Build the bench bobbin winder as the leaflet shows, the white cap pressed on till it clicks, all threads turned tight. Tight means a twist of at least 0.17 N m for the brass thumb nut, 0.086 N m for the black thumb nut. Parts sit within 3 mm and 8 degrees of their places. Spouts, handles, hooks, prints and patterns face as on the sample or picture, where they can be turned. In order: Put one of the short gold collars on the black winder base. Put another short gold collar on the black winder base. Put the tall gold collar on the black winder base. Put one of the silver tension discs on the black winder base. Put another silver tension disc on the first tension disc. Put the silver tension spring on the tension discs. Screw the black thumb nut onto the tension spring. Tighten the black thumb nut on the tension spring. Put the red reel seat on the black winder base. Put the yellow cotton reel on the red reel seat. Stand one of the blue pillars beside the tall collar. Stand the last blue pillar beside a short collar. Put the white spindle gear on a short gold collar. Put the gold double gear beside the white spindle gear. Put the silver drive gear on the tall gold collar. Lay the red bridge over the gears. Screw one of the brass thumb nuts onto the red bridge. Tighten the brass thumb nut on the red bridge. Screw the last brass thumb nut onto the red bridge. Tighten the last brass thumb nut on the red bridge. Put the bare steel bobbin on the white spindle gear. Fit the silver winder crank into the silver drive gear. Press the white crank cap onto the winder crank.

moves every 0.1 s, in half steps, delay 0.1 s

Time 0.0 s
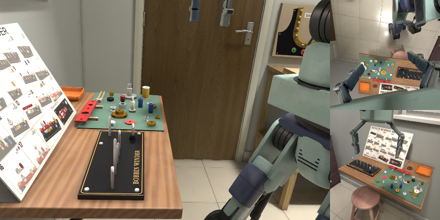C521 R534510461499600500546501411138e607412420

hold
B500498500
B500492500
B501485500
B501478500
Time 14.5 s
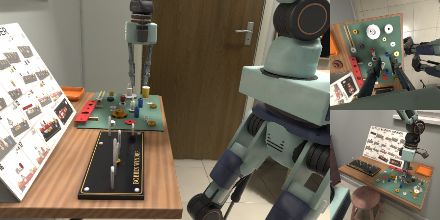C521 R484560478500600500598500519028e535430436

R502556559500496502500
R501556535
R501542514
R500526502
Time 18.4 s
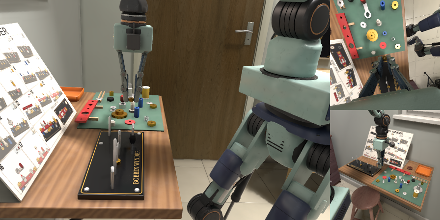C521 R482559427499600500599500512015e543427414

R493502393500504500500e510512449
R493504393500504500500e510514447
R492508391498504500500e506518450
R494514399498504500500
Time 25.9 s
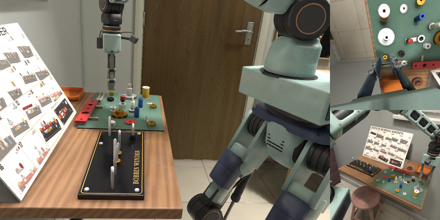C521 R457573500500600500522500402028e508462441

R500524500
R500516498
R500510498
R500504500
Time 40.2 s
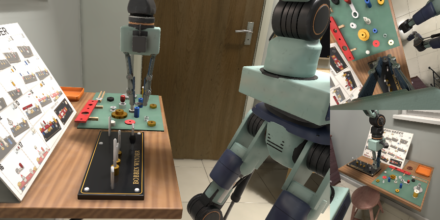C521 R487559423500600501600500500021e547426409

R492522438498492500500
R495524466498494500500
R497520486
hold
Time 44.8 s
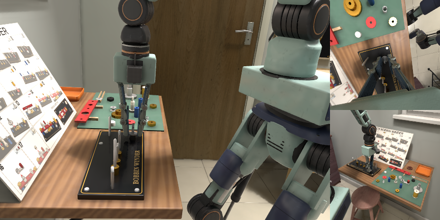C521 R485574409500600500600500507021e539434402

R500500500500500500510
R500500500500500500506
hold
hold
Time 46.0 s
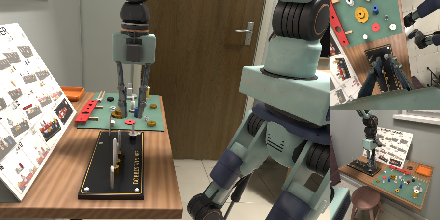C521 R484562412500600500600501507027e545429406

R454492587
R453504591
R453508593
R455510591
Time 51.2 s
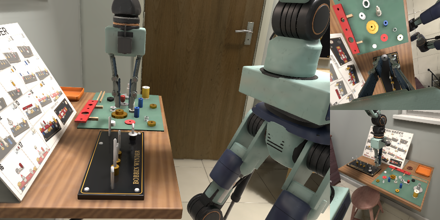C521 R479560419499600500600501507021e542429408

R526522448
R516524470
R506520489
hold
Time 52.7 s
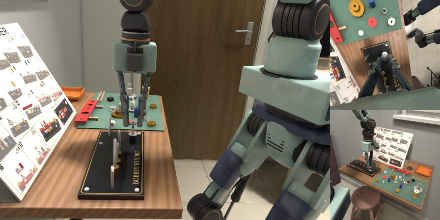C521 R485567407500600500600500507021e543431403

R500510500
R500510500
R500510500
R500510500
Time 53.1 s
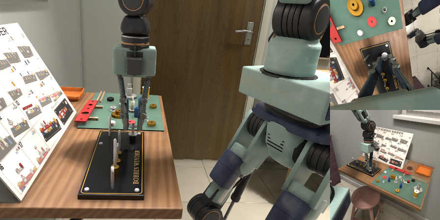C521 R485569407500600500600500507021e542432403

R500500500
hold
hold
hold
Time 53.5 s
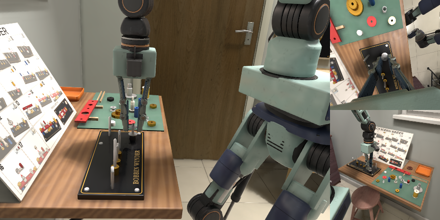C521 R485570407500600500600500507021e541432403

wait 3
R502500498
R501502496
R502502500
R504502501
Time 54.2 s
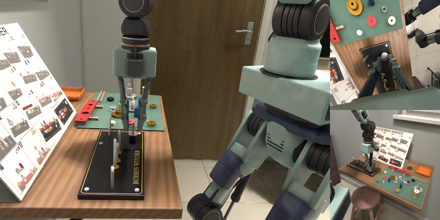C521 R485570407500600500600500507021e542432402

R503500504
R499500504
R496500503
R496500499
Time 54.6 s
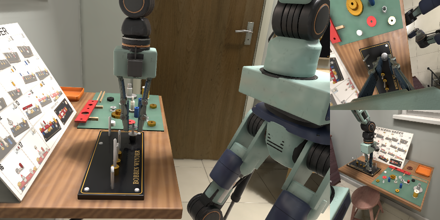C521 R485570407500600500600500507021e541432403

R498502498
R500502500
R500504500
R500508500
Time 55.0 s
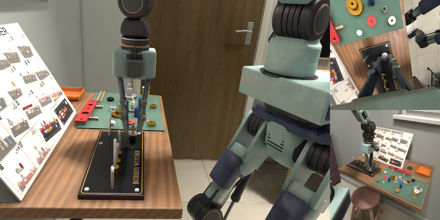C521 R485570407500600500600500507021e541432403

R500510500
R500510500
R500510500
R500510500
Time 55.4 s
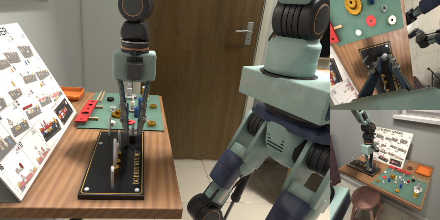C521 R485572407500600500600500507021e540433402

R500506500
hold
hold
R500500500500502500510
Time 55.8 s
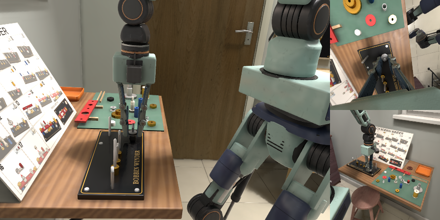C521 R485573407500600500600500507021e539434402

R500500500500500500508
R500500500500500500500
hold
R500498500
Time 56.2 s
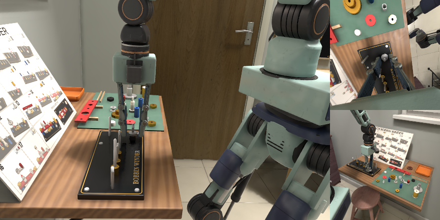C521 R485573407500600500600500506029e539434402

R500486500
R500472502
R501454504
R504446509500498500500
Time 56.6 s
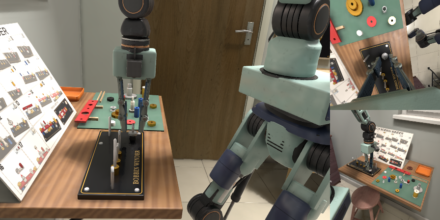C521 R485569407500600500600500506029e541432403

R507454533500496500500
R512472561500494500500
R515494587500494498500
R520510600500494498500e489494539
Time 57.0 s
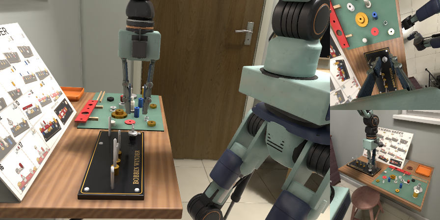C521 R487561417499600500600501510029e547426409

R520522602502494500500
R519530596502494500500
R516538578500494500500
R511540555500494500500
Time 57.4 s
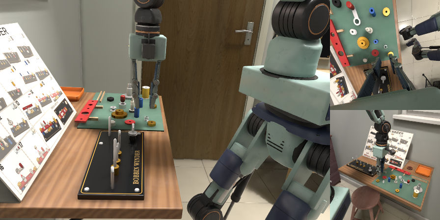C521 R491566438500600500599500514029e543426418

R508534529
R502524512
R500512502
hold
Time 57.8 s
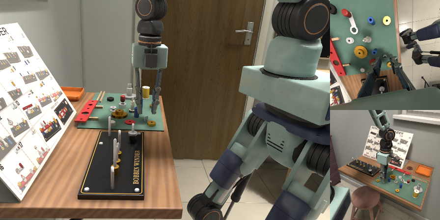C521 R492573444500600500599500516029e537429423

R500500500
hold
hold
hold
R500514498500498500496
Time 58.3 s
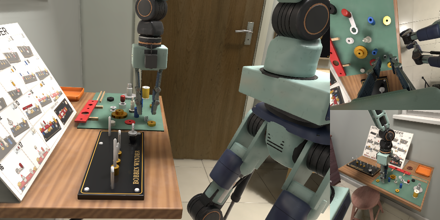C521 R492573444500600500599500516029e536430423

R502530498
R502530500
R500518500
R500508500
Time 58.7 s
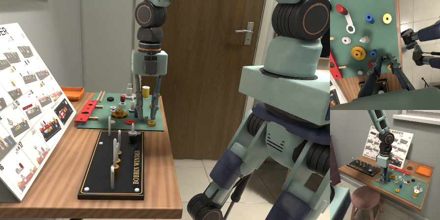C521 R493578444500600500599500517025e533432424

hold
hold
hold
R500500500500500500484
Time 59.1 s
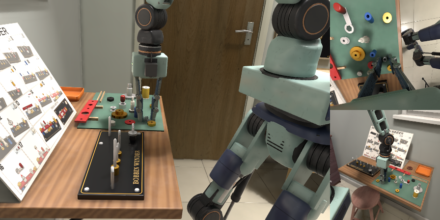C521 R493579444500600500599500517025e532433424

hold
hold
hold
hold
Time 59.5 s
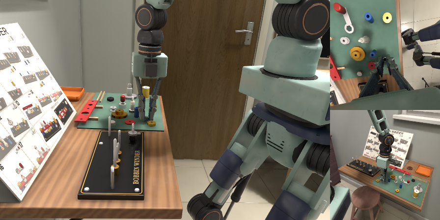C521 R493579444500600500599500517012e532433424

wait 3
R500486498
R498472492500502500500
R493454473500504500500
R487444447500506500500e544476456
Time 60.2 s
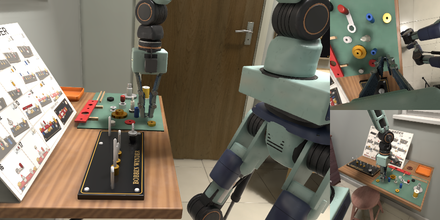C521 R492574443500600500599500516012e535431423

R483444424502506500500
R481454408500508500500
R481464404500508500500
R480474408500506500500
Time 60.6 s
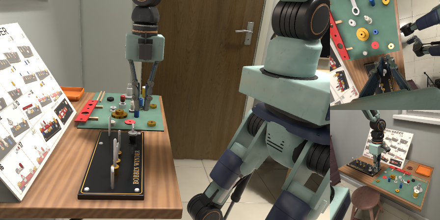C521 R489563425499600500599501511012e544426414

R482492420500506498500
R485510438
R491518465498502500500
R497520486
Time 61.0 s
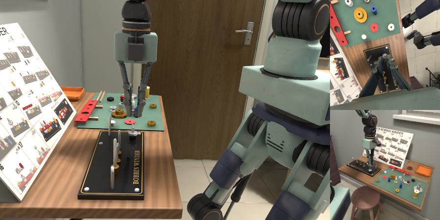C521 R485562409500600500600500507012e546428406

R500512498
R500504500500502500500
hold
hold
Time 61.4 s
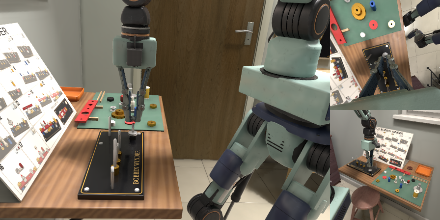C521 R485564408500600500600500506012e544429404

hold
R502502502
hold
R500506500
R500510500
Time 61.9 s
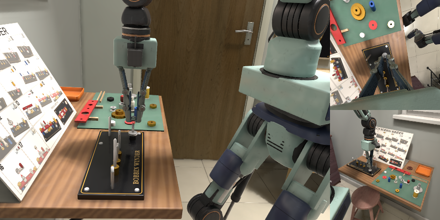C521 R486565409500600500600500506012e544429404

R500510500
R500510500
R500510500
R500510500
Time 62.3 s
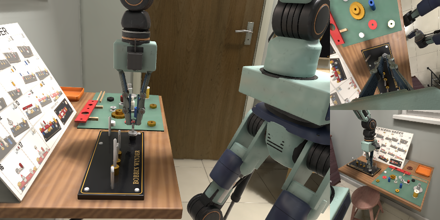C521 R485567409500600500600500506012e543430404

R500510500e495506493
R500510500e495506493
R500510500e495506495
R500510500
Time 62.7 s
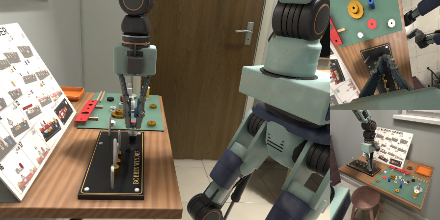C521 R486569409500600500600500506012e542432403

R500510500
R500510500
hold
hold
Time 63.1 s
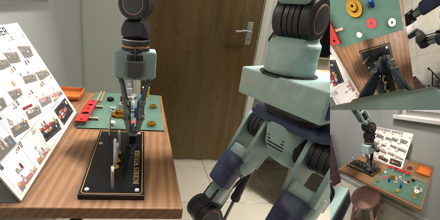C521 R485571409500600500600500506012e540433403

hold
R500500500500498500525
hold
R500500500500500500500
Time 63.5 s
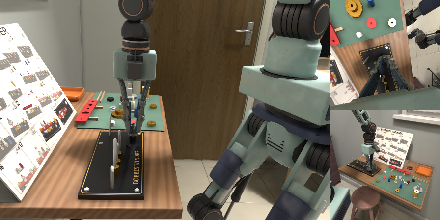C521 R486572409500600500600500507014e540433403

hold
hold
hold
R500492500
R500480500
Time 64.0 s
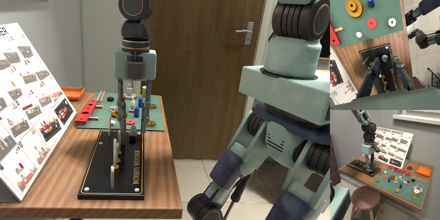C521 R486572409500600500600500507037e540433403

R499466504500504500500
R494452511500510500500
R488454531500518500500
R479468559500528500500
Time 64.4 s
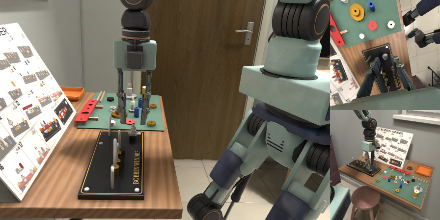C521 R485564410500600500600500503037e544429404

R473486579500536500500
R470496586500538500500e471512516
R469502590500538500500e462520516
R469508590500538500500
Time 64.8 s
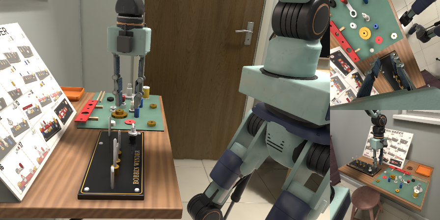C521 R480560425500600500598500479037e542429409

R469510588500536500500
R469508590502538500500
R469508588502538502500
R469510588500538502500
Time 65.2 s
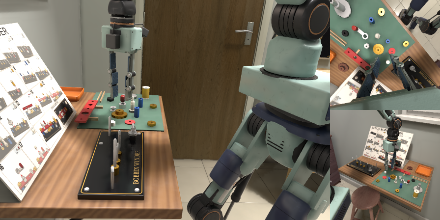C521 R472562445500600500587500451037e532435414

R467510590500538500500e455536531
R469510590500536500500e457540529
R470512586500536502500
R469516590502538502500
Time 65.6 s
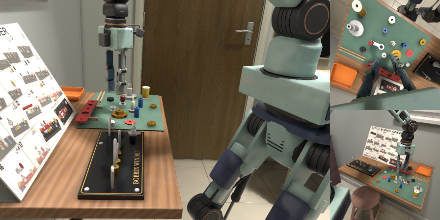C521 R465564465500600499570499429037e522443421

R471524579502534500500
R478532564500530502500
R484534544500524502500
R492526522500516502500
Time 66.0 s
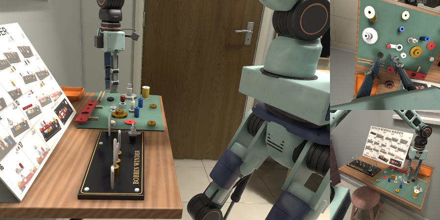C521 R459569482500600499549499413037e514453431

R497518507502508502500
hold
R500500498500500500500
hold
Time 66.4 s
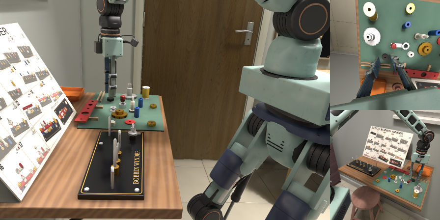C521 R458573485500600500542500409037e511456432

R500500500
R502508500
R500522500
R500528500
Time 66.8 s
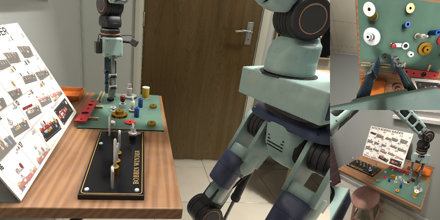C521 R458574485500600500542500409037e511456433

R500520500
R500512502
hold
hold
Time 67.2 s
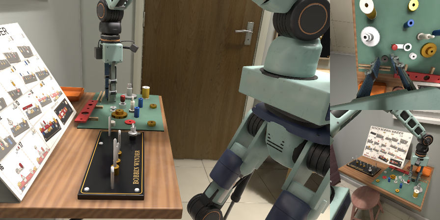C521 R458578485500600500542500409037e510459433

hold
R500500500500500500483
Re498502492
hold
hold
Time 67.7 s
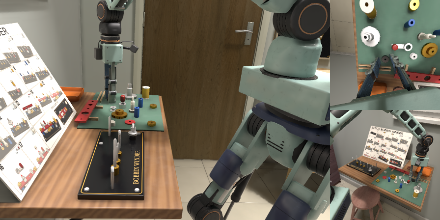C521 R458578485500600500542500409031e510459433

hold
hold
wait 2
R500486498
R502470498500498500500
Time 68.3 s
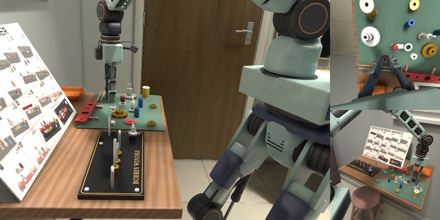C521 R458578485500600500542500409024e509459433

R503460495500490500500
R504458489500478500500
R506462478500468500500
R510470467500464500500
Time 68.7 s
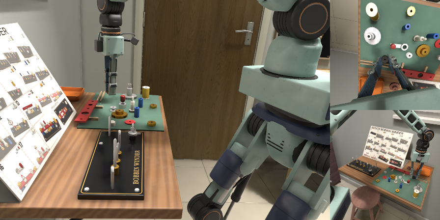C521 R459571484499600500549500413024e513454432

R513478463500462498500
R514484460500462498500
R514488458500464500500e520476480
R514490458500464500500e520478480
